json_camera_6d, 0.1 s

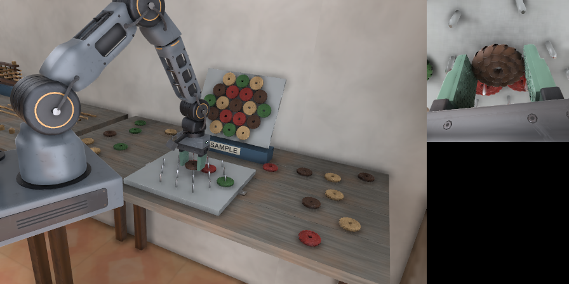R -68 70 1062, -6 93 37, -89 -22 41, 53. Base. Camera 524, 6 -93 -37
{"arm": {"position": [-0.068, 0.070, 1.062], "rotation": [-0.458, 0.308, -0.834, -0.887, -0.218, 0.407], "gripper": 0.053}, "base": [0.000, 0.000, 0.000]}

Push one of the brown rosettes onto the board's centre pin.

{"arm": {"position": [-0.069, 0.077, 1.065], "rotation": [-0.458, 0.311, -0.833, -0.887, -0.218, 0.407], "gripper": 0.044}, "base": [0.000, 0.000, 0.000]}
